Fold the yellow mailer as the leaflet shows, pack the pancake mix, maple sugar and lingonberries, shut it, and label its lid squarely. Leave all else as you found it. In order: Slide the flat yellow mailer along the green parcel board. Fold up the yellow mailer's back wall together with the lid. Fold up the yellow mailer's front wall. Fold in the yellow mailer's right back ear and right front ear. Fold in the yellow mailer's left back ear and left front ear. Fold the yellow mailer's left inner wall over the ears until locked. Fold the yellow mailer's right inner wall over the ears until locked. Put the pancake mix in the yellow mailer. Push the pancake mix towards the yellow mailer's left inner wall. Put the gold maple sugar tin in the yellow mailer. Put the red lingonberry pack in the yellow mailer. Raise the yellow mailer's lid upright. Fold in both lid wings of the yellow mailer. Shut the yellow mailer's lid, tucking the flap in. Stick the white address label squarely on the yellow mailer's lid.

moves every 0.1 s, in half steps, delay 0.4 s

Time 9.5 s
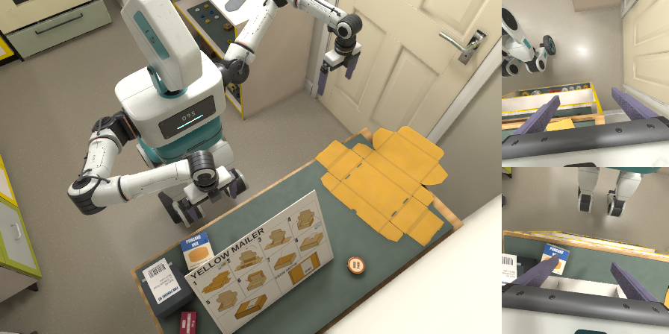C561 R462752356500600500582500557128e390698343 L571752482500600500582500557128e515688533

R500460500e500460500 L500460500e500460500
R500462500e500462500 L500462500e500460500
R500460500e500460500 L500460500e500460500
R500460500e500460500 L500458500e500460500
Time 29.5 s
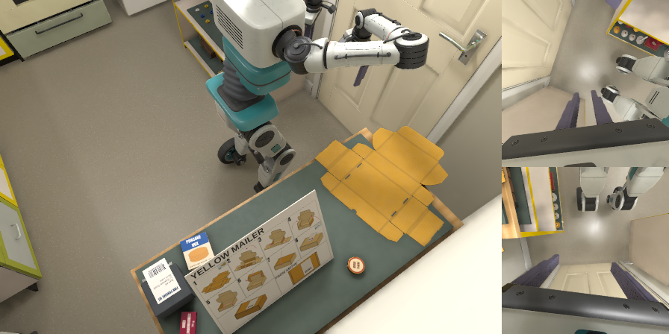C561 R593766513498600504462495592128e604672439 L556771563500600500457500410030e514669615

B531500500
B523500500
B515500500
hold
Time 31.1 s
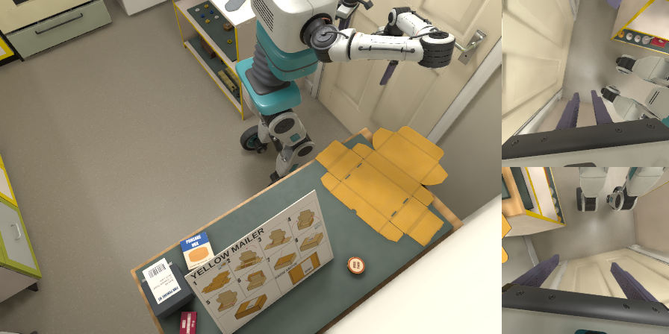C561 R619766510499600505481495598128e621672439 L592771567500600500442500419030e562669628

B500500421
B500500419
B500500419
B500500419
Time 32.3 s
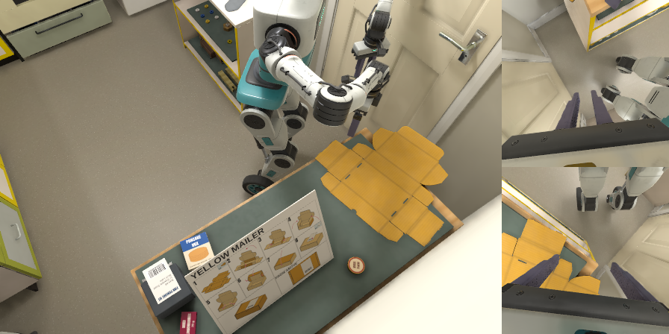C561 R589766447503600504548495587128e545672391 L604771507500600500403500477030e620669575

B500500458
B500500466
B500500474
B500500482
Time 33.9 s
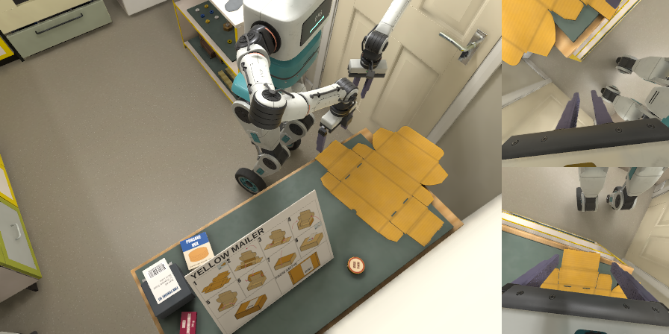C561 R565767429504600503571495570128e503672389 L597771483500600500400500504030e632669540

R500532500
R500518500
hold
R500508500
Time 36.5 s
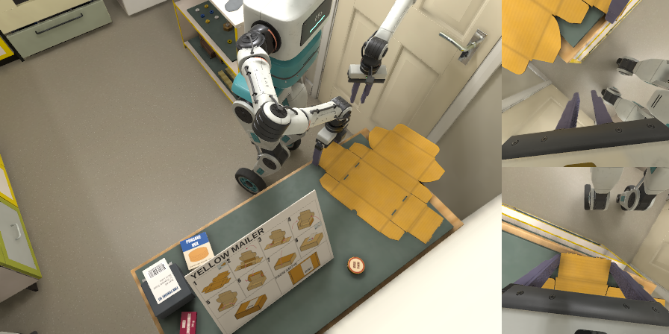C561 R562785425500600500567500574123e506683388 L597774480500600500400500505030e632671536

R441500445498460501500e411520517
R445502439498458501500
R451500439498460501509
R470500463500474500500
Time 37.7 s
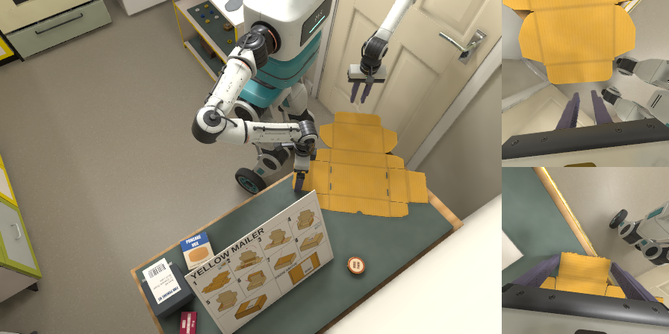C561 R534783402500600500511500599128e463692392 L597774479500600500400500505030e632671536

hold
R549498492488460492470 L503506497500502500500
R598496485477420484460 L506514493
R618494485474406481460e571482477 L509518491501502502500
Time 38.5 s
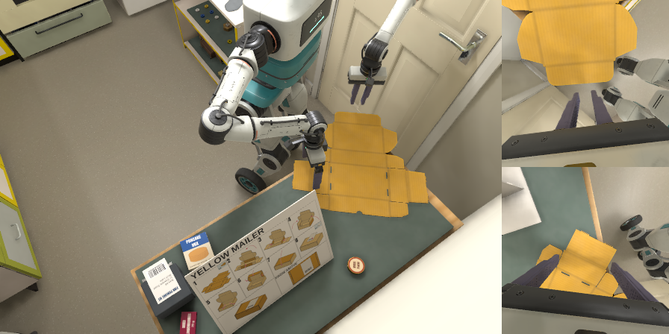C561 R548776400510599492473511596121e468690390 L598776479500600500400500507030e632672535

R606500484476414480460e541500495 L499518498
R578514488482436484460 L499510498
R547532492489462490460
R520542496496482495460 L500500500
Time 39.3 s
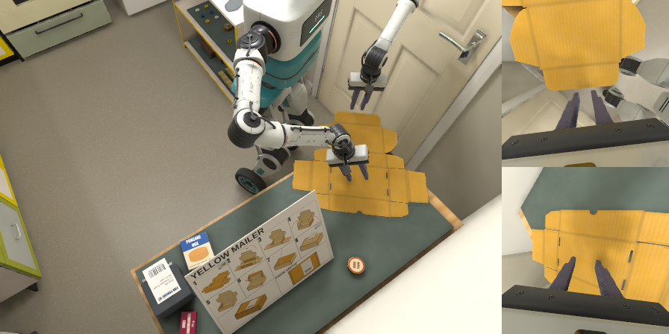C561 R588780394544590494411545512043e489689386 L598782477500600500400500507030e632677533

hold
R507526497
hold
hold
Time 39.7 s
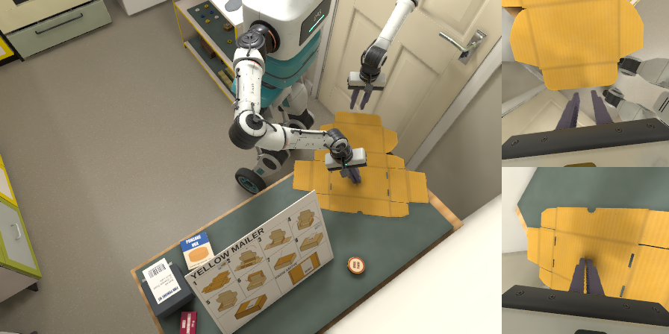C561 R587784394545589493412546511005e491691386 L598781478500600500400500508030e632676533

hold
hold
hold
L507504495
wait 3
R508528499 L504512498
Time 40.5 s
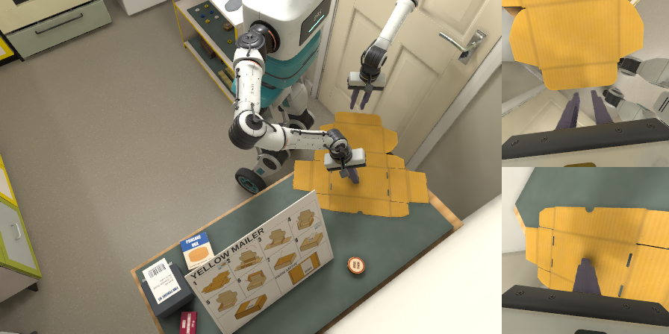C561 R587784395545589494412545511000e491691386 L598781478500600500400500508030e632677533

R508530499 L505520498
R508532499 L507524495
R507534497 L507522495
L503516488
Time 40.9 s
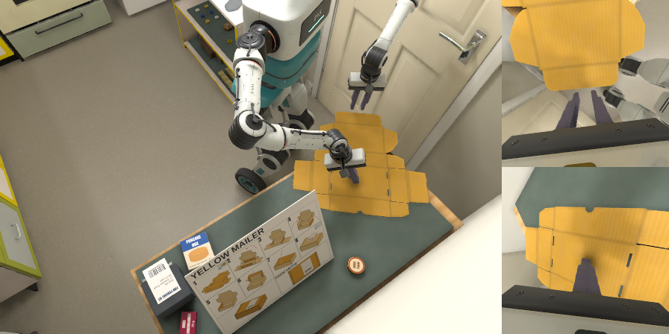C561 R587784395545589494411545511000e491691386 L598782477500600500400500508030e632677533

L503506481
L502496486501500506500
L502488486499500513500
L502486486499500522500
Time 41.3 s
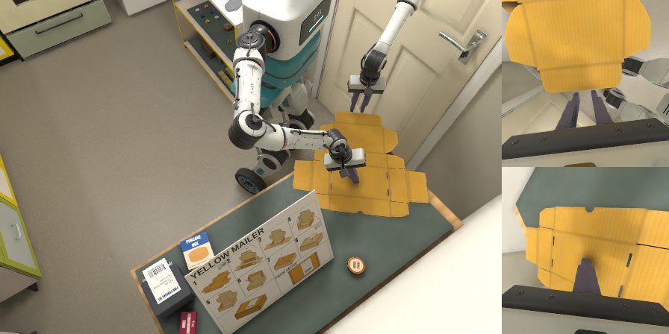C561 R587784395545589493412546511000e491691386 L599786477500600500400500508030e632680532

L502488486498500531500
L502490486500500535500
L502490486499500533500
L502490486499500531500
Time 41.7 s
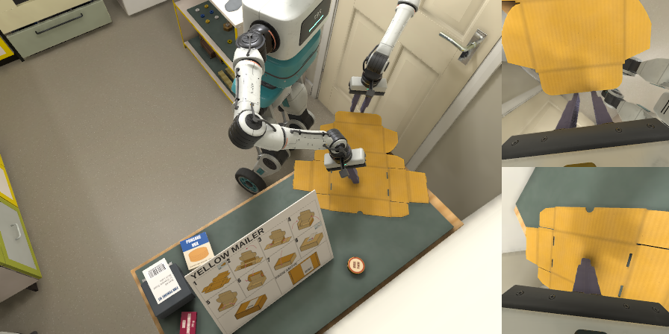C561 R587784395545589493412546511000e491691386 L599785476496600502400496508030e632681532

L502488486500500529500
L504478485500502520500
L504466485498504510500
L505454481497502503500
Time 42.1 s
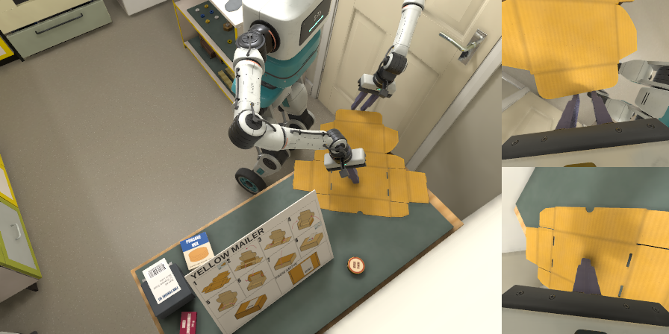C561 R587784395545589493412546511000e491691386 L599783476472596504404472509030e636688539

L504442479
L503432472496498502500e497460499
L503426466494498501500
L499420454486500502500
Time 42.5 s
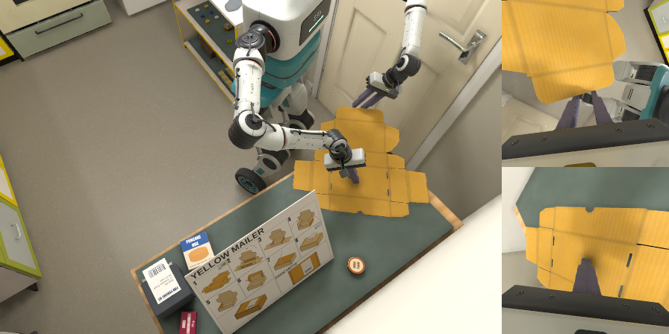C561 R587784395545589493412546511000e491691386 L598778475459591506410458511030e636691540

L499416444475500502500
L496414432463500505500
L497418423455500507500
L495430419449500507500
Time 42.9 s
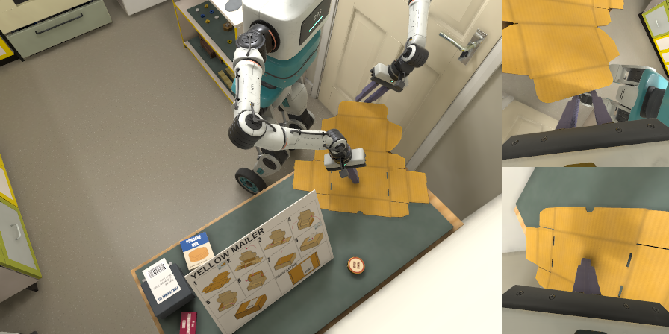C561 R587784395545589494412546511000e491691386 L598764471458591504410458512030e636684540

L495444424449500507500
L498468451467500506500
hold
hold
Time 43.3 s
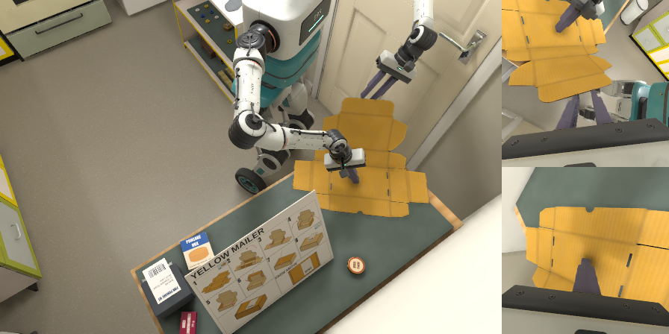C561 R587784395545589494412546511000e491691386 L596745458455588481411460523030e636680544

L505504496
hold
hold
L504506494
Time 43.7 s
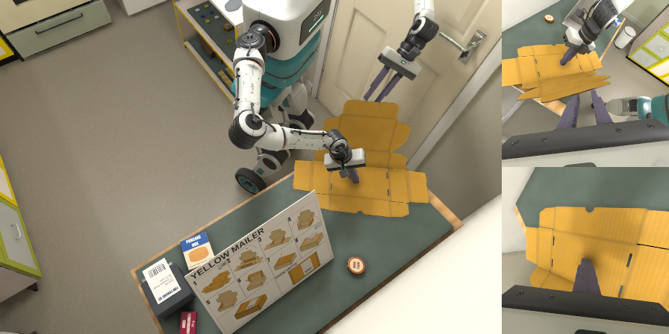C561 R587784395545589494412546511000e491691386 L595737448453579461413464532030e637683548

L506508493
hold
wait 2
L512530482480486485479
L519554470460472469500e505478550
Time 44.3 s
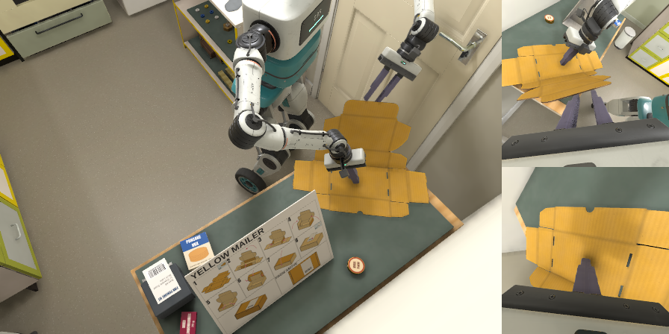C561 R587784395545589494412546511000e491691386 L595738448453579461413464532030e637683548

L510564463459474472477e497468519
L493574455473484483500
L481586447488494492500
L478588444
L478582444502498499500e486548428
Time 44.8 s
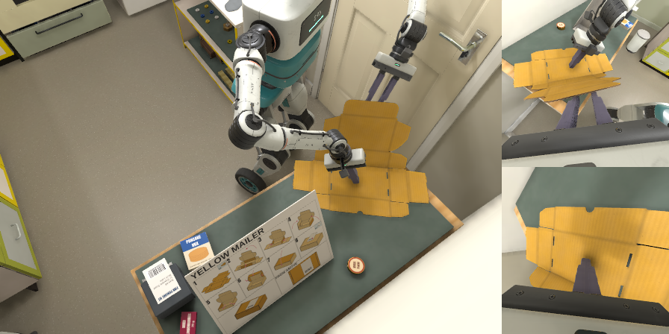C561 R587784395545589494412546511000e491691386 L597744445467577445406479527030e638681553

L481572447506498499500
L487556445513500499500
L494538442521500497500
L496518441524498496500
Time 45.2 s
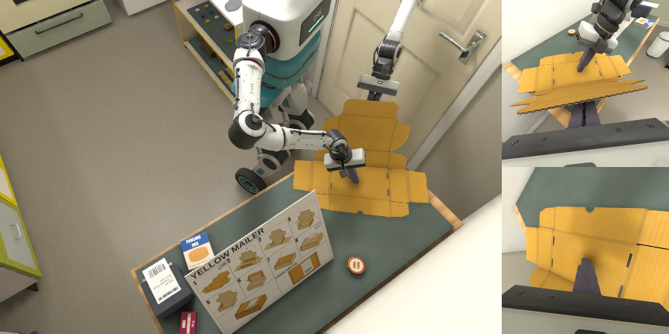C561 R587784395545589494412546511000e491691386 L593761435477572434403490523003e636684543

L496504443524498496500
L495500445521500497500
L496502443513500501500
L497512444507500501500
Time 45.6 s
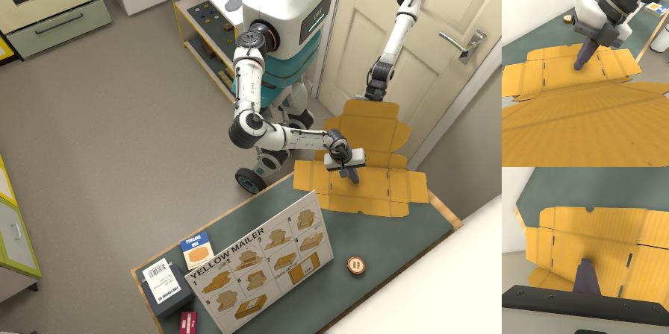C561 R587784395545589494412546511000e491691386 L589773424478578442403489521003e630689526

L497522449
L497528449
R508534499 L497536453
L499532463
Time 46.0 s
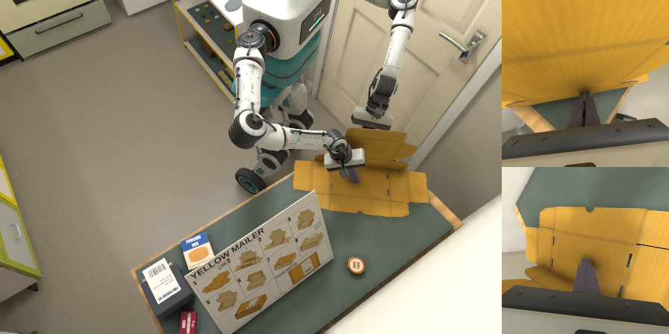C561 R587784395545589494412546511000e491691386 L587773413480587455403488519003e620692512

hold
L502500495
L505478515
L508450538
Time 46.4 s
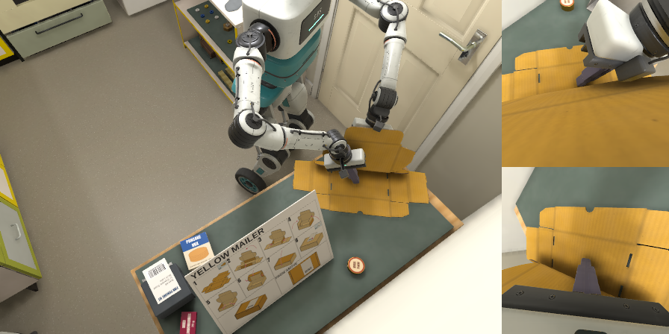C561 R587784395546589494412546511000e491691386 L586778405480588456403487519003e613698505

L511426554496500500500
L514414562494500501500
L513410564
L514410566
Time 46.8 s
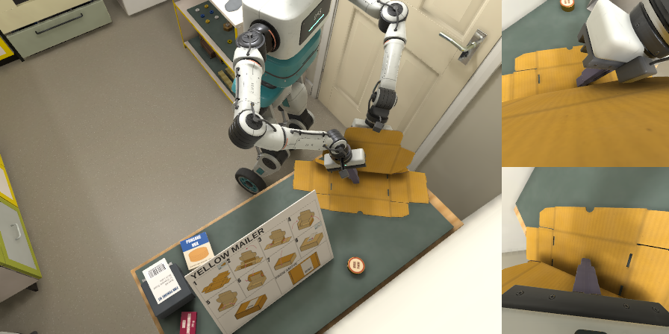C561 R587784395545589494412546511000e491691386 L586776406481588456402488519003e614696506

L514412566503502503500e525436567
L514412566507502501500
L515412568513500499500
L511432554513500499500
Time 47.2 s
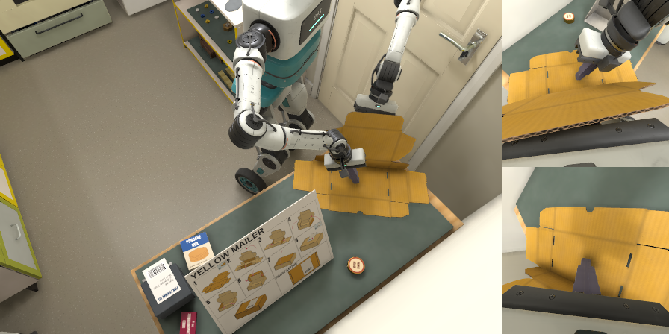C561 R587784395545589494412546511000e491691386 L588758419481586452402489519003e625681519

L508470527
hold
hold
hold
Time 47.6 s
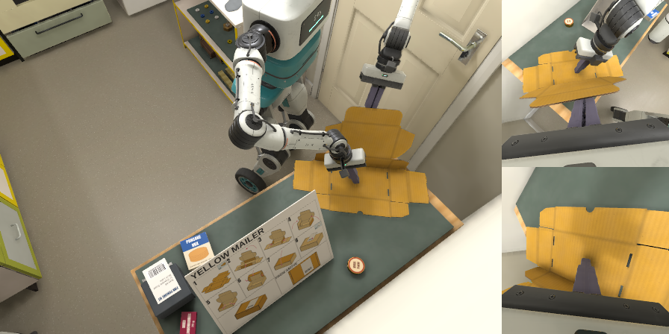C561 R587784395545589494412546511000e491691386 L590738434481588456402489518003e629667533

L505504496501500502500
L508500494503500501506
L534482487512498493500
L561464480521494484509
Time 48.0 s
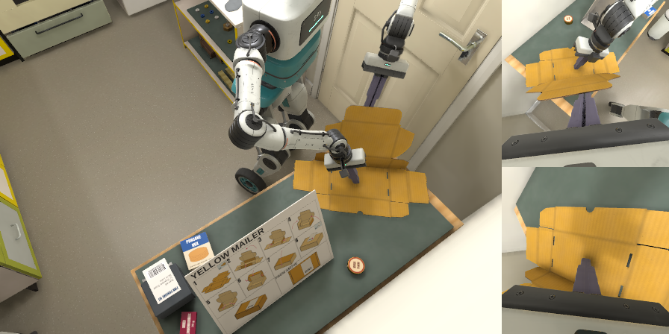C561 R587784395545589493412546511000e491691386 L590734437481589458402488518003e629665535

L570456476526494480500
L566458477524494481500
L542474486515496489500
L519494494505498496500
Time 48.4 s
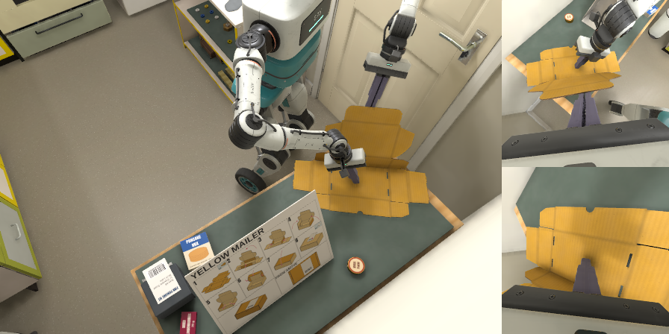C561 R587784395545589493412546511000e491691386 L593732437484591461402490517003e628664533

hold
hold
hold
hold
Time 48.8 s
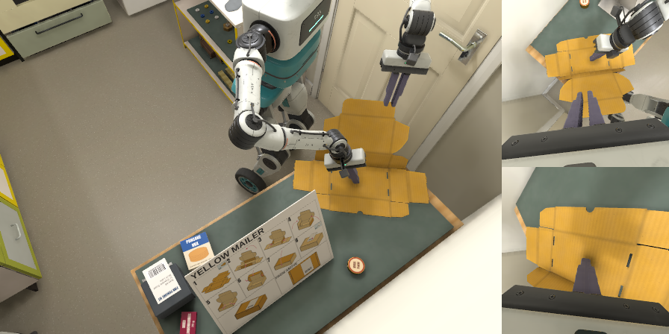C561 R587784395545589494412546511000e491691386 L605723433496597476401499513012e620659523

R507496497 L507506495493500499500
R504460500 L504506494487500495500
R490440511 L502500499484500494500
R463446530e451480504 L496496502482500495500
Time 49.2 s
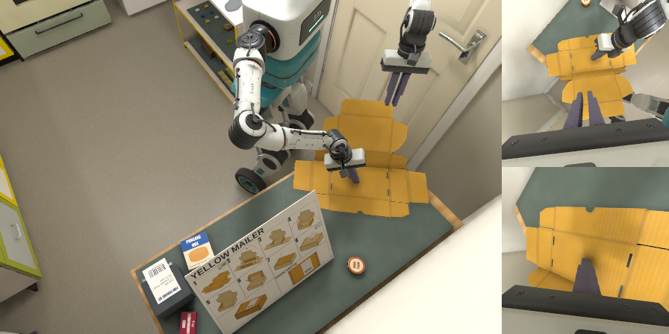C561 R587784395545589493412546511000e491691386 L605723433497597476401500512012e619659523

R437472545e438492508
R429494551e435508511
R452502534e456510509 L500502500500500500500
Re488502503
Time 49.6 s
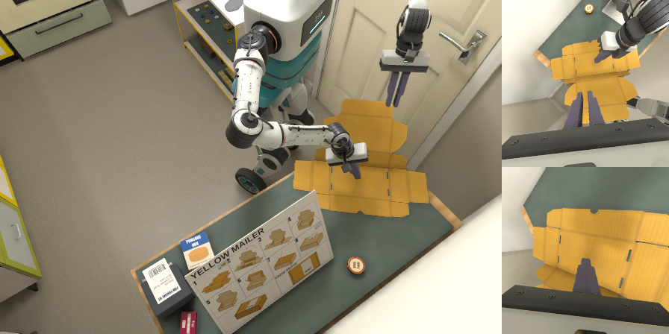C561 R585776396545589494412545511000e488689386 L606723433500594466401505512012e622657528

hold
R502502499
hold
hold
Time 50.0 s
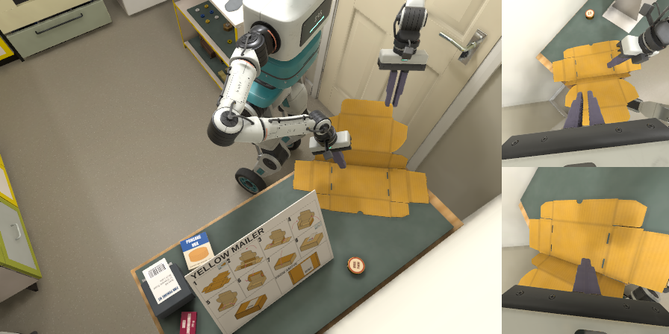C561 R574773405545589494412546511000e475689388 L605723433501593464401506512012e623657530

L498500501
L496498502
L495498502
hold
hold
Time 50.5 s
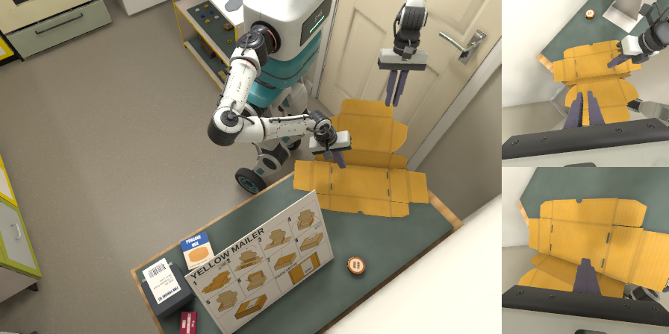C561 R574773405545589494412545511000e475689388 L606723433501593464401506512012e623657530

hold
B501500496
B504500486
B509500471
R499502498 B514499457
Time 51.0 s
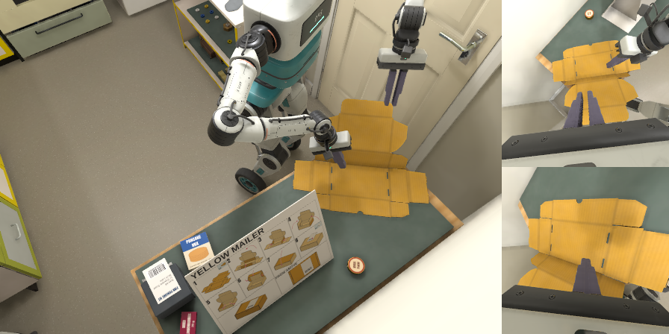C561 R574773405545589494412545511000e475689388 L605723433501593464401506512012e623656530

B517499446
R497502499 L498502496 B519499438
L497500499500502500500 B521499432
B523499428
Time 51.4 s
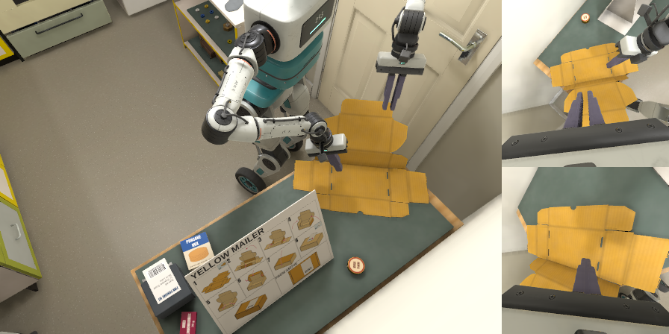C561 R569773400545589491412545517000e471689389 L601723427499593464402506518012e625656525

B523499428
R499500498500502500500 B521498431
B519498437
R500500500 B516499446
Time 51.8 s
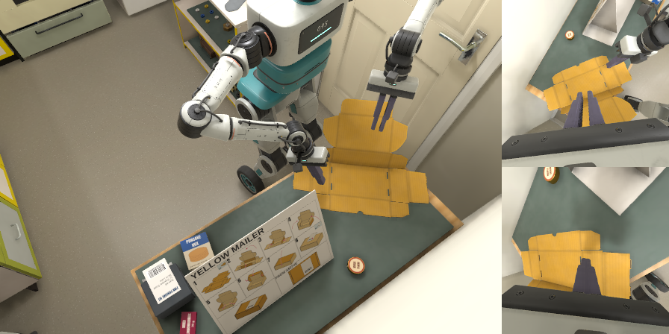C561 R551773387542589483417546533000e454689395 L588723406492593465407506537012e630657499

B513500457
B509500470
R502500501 L502500501 B505500484
R502500501 L502500501 B502500491
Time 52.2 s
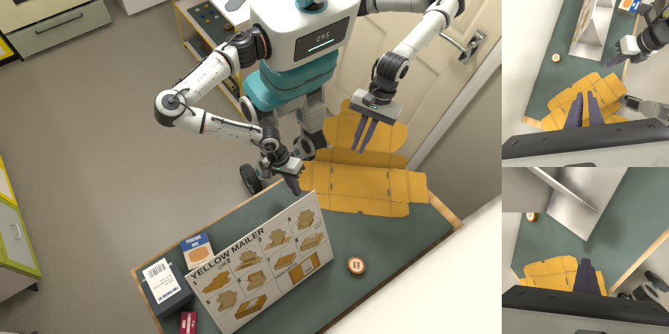C561 R529774376538589474426546550000e436689405 L570723388485593467417506555012e630657470

R503498500500498500500 B500500482
R500500500 B499500464
B500500451
L496500500 B500500449
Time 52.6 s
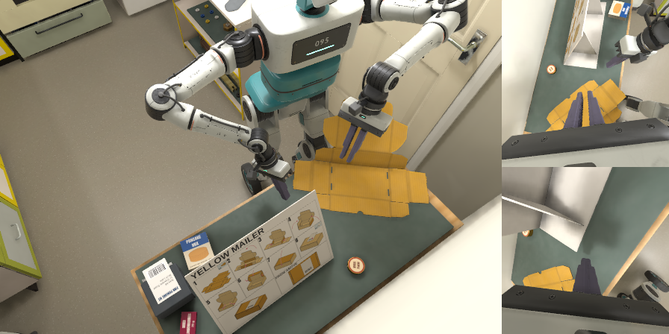C561 R521774374535589471431546556000e428689411 L562723382482593469422506562012e628657457

R500500500 B500500457
B500500473
hold
R503500499 L504500500500498500500
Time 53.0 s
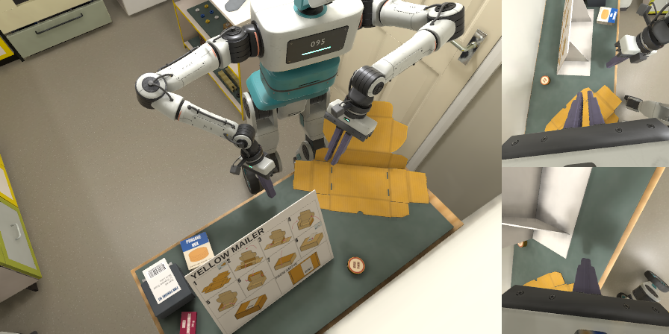C561 R506774376532589468437546563000e420689421 L548723380479593471429506570012e623657448

hold
hold
R500500500
hold
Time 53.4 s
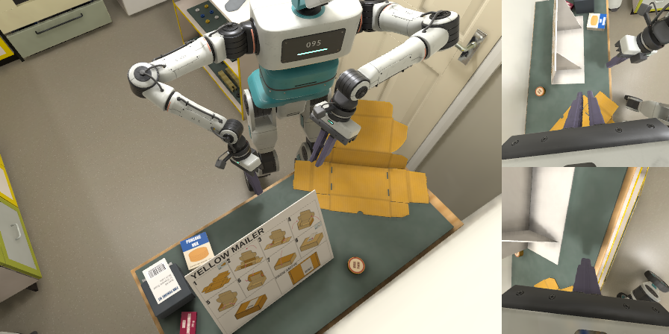C561 R498774378530589466441546567000e413689432 L540723379477593472434506575012e618657440

hold
R544496509500488500500 L529500456511466505509
R586490518500478500500 L558500412522434510519
R603490521500474500500 L579508406524422515500
R604490522500474500500e568484434 L586512423517422517521
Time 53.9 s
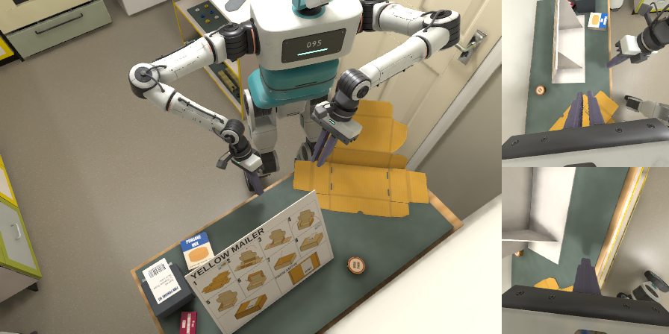C561 R498774378530589466441546567000e414689431 L541723379477593472433506574012e618656440

R604488524500474500500e571482438 L600516447508422517500
R602486523500474500500e579486444 L613522466501420516509
R603488521501474498500e580488451 L618528478500420515500
R603488521501474498500 L615534485502420514509
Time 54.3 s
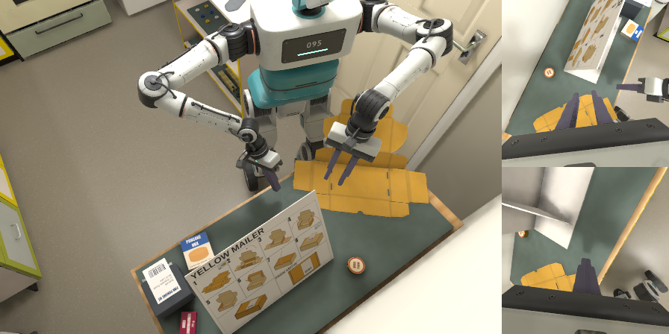C561 R516772382535589471431545557000e422687421 L554724363481595476407490536040e614660437

R601486520500474500500 L598552502512420512500
R600488522500474500500 L579574519524418509510
R603488521501474498500 L564592532534418507500
R600490522501474498500e589498479 L557600539538418504509
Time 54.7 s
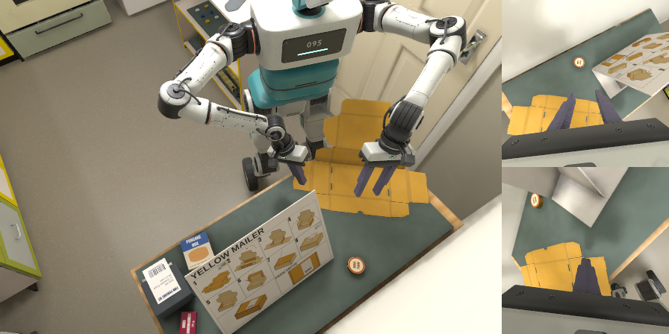C561 R539769387540589478421545542000e439684408 L578729356486594468405478477058e625662440

R596498520498476499500 L551602541538420500500
R591506518499480497500 L541598539535426496500
R580522517501484498500 L515590529524448496500
R571534513501488498500 L488580521515470496500
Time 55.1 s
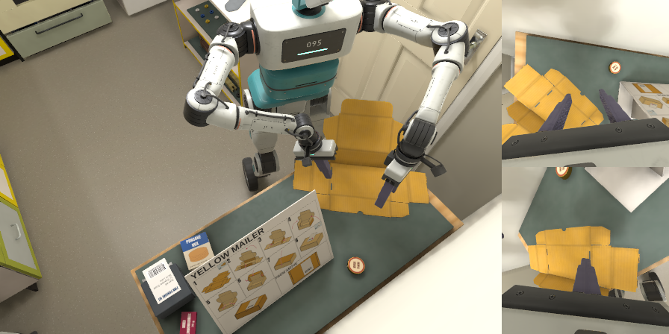C561 R561767391543589487414545526000e458683401 L595746360496598482439483422077e629666441

R561552511498494499500e565530502 L467570514507490499500
R547564508498498499500 L456564508502502501503
R527556504 L471554506500504500500
R506540501 L489544504
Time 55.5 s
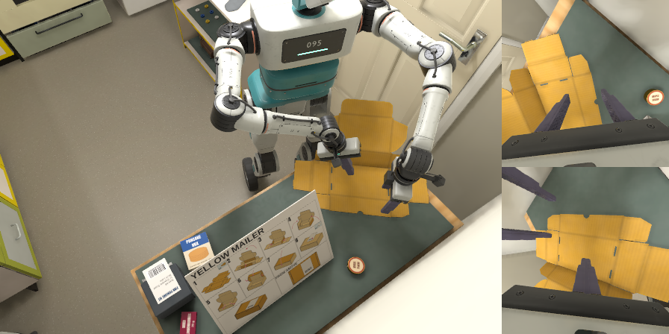C561 R579769395544589493412545514000e477686398 L602765367500600503479503402077e623677434

R500528500 L499532502498502499500
R500526500 L501520503
R500526500 L501516503
R498534499 L501516503
